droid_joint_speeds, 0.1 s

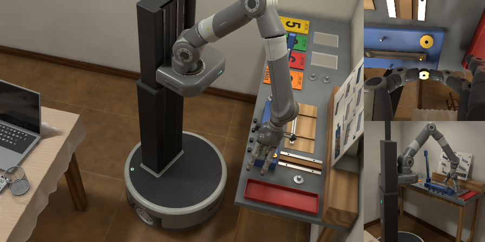R joints -18 37 -31 113 5 52 29, 503 -82 73, -17 -6 -98, 39 -92 -1, 15, tips 0 -21 158, 30 94 176, 0 18 160, -30 95 176. Torso joints 783. Base. Camera 921 -1196 1495, -40 54 -74, 79 61 2

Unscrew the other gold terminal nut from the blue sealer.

[0.01, -0.01, 0.02, 0.02, 0.01, -0.05, -0.04, 1.00, 0.000, 0.000, 0.000, 0.000, 0.000, 0.000, 0.000, 0.000, 0.000, 0.000, 0.000, 0.000, 0.000, 0.000, 0.000, 0.00]
